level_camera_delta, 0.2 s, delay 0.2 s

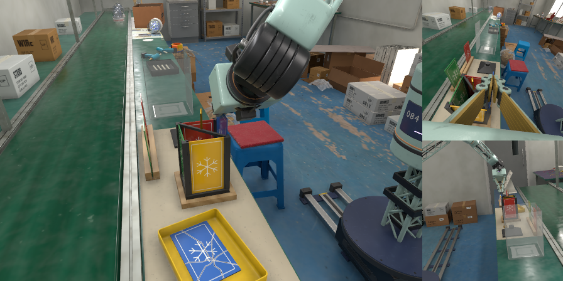R 22 304 707, -19 56 80, 97 0 23, 1. Base. Camera 551, -1 49 87, 100 2 0

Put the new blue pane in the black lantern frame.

R499544501500499500499 B500500500
